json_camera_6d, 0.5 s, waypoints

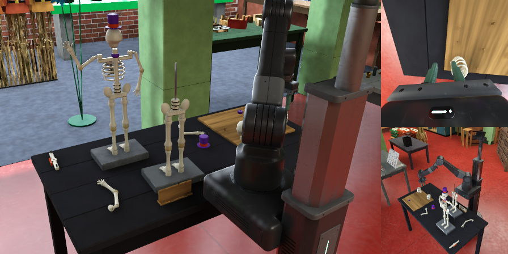R 417 -94 1723, 2 91 41, -66 -30 69, 35. Base. Camera 814, 3 -90 -44
{"arm": {"position": [0.417, -0.094, 1.723], "rotation": [-0.747, 0.292, -0.597, -0.664, -0.295, 0.687], "gripper": 0.035}, "base": [0.000, 0.000, 0.000]}

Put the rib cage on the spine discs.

{"arm": {"position": [0.447, -0.108, 1.778], "rotation": [-0.841, 0.211, -0.499, -0.541, -0.357, 0.762], "gripper": 0.035}, "base": [0.000, 0.000, 0.000]}
